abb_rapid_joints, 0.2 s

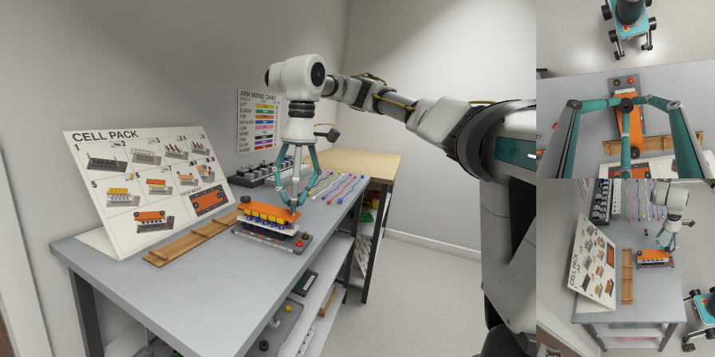R joints 122 52 -103 119 -73 89 -159, 415 -150 114, 0 1 -100, 71 70 0, 23, tips 0 -17 199, 15 10 199, -17 10 199. Torso joints 258. Base. Camera 278 393 325, 35 -90 -27, -93 -37 5
MoveAbsJ [122.4,51.9,-102.6,119.1,-72.8,89.1,-159.0], vmax, fine, tool0;
g_MoveTo 23.1;
Set_thumb [0.0,-16.5,198.7];
Set_index [14.7,9.6,198.5];
Set_middle [-17.0,10.1,198.8];
Set_torso [258.0];
Set_base [0.0,0.0,0.0];

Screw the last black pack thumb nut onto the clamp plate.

MoveAbsJ [122.4,51.9,-102.6,119.2,-72.8,89.1,-158.9], vmax, fine, tool0;
g_MoveTo 8.2;
Set_thumb [-1.0,2.3,192.9];
Set_index [-7.2,-2.5,189.6];
Set_middle [9.0,-7.0,186.8];
Set_base [-0.1,0.2,0.0];
